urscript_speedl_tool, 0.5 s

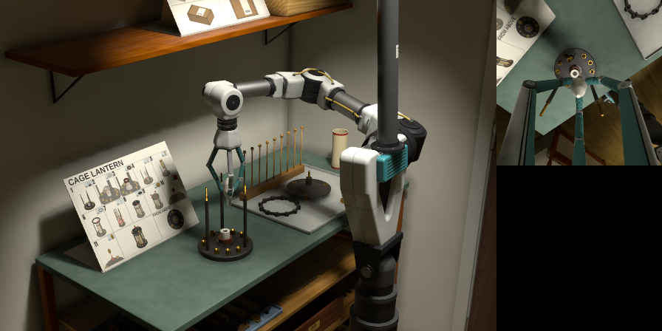R -62 908 1984, 1 100 0, 94 -1 -35, 28, tips 0 -21 199, 17 10 199, -17 10 199. Base. Camera 1108, 0 38 92, 100 0 0

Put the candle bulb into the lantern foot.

speedl(in_tool([-0.016, -0.009, 0.094, 0.00, 0.00, 0.00]), a=5)
rq_move(236)
set_thumb([0.000, 0.000, 0.000])
set_index([0.000, 0.000, 0.000])
set_middle([0.000, 0.000, 0.000])
set_base([0.000, 0.000, 0.000])
